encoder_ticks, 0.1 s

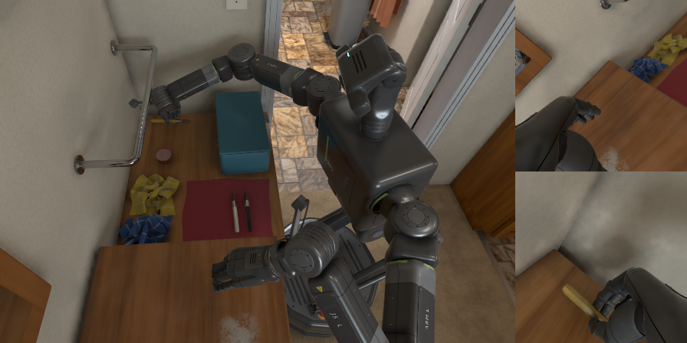R joints 83 63 -89 71 53 -89 112, 504 -591 52, 0 0 -100, -16 -99 0, 11, tips 16 34 124, 21 61 125, 4 59 125, -12 56 122, -27 56 110. L joints 88 58 -45 127 83 -94 39, 420 200 317, 0 0 -100, -91 42 0, 96, tips 15 12 123, 21 -106 124, 4 -106 125, -13 -107 122, -28 -104 102. Torso joints 197. Base. Camera 503 442 1021, -21 -56 -80, -95 31 3
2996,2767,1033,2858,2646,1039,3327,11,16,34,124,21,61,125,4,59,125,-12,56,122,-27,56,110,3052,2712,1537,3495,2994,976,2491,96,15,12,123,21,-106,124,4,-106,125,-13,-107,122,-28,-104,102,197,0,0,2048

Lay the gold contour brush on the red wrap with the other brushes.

2998,2768,1030,2958,2643,991,3387,0,15,49,119,20,53,123,4,54,123,-12,55,122,-27,56,110,3049,2713,1536,3495,2992,978,2491,96,15,12,123,21,-106,124,4,-106,125,-13,-107,122,-28,-104,102,198,0,0,2048
